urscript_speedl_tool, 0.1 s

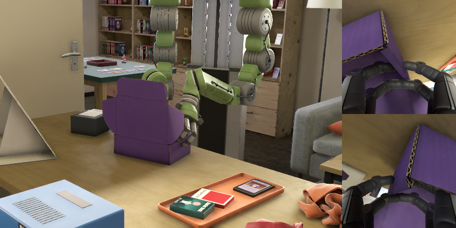R -148 466 1573, -35 70 -62, 93 28 -22, 13, tips 19 -14 129, 18 14 126, -18 6 129, -18 -4 128. L 27 467 1472, -28 80 -53, 67 -23 -70, 8, tips 19 14 132, 18 -11 125, -18 2 128, -18 12 128. Base. Camera 1283, 1 24 97, 100 -2 0

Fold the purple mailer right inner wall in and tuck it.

speedl(in_tool([0.009, 0.005, 0.006, -0.18, 0.54, 0.00]), a=5) # right
rq_move(255) # right
set_thumb([0.000, 0.000, 0.000]) # right
set_index([0.000, 0.000, 0.000]) # right
set_middle([0.000, 0.000, 0.000]) # right
set_ring([0.000, 0.000, 0.000]) # right
speedl(in_tool([0.002, 0.000, -0.004, 0.00, 0.00, 0.00]), a=5) # left
rq_move(255) # left
set_thumb([0.000, 0.000, 0.000]) # left
set_index([0.000, 0.000, 0.000]) # left
set_middle([0.000, 0.000, 0.000]) # left
set_ring([0.000, 0.000, 0.000]) # left
set_base([0.000, 0.000, 0.00])
